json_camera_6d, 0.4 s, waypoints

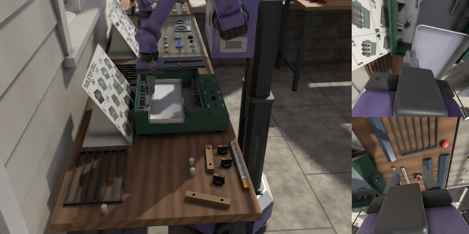R -144 -395 1786, 2 84 54, -1 -54 84, 60. L -94 -109 1333, 2 85 53, 100 -2 1, 2. Base. Camera 814, -2 -84 -53
{"right": {"position": [-0.144, -0.395, 1.786], "rotation": [-1.000, 0.022, 0.002, -0.010, -0.536, 0.844], "gripper": 0.060}, "left": {"position": [-0.094, -0.109, 1.333], "rotation": [-0.019, -0.529, 0.849, 1.000, -0.025, 0.007], "gripper": 0.002}, "base": [0.000, 0.000, 0.000]}

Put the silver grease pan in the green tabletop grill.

{"right": {"position": [-0.144, -0.395, 1.786], "rotation": [-1.000, 0.023, 0.002, -0.010, -0.534, 0.845], "gripper": 0.060}, "left": {"position": [-0.090, -0.194, 1.482], "rotation": [-0.048, -0.536, 0.843, 0.999, -0.043, 0.029], "gripper": 0.000}, "base": [0.000, 0.000, 0.000]}
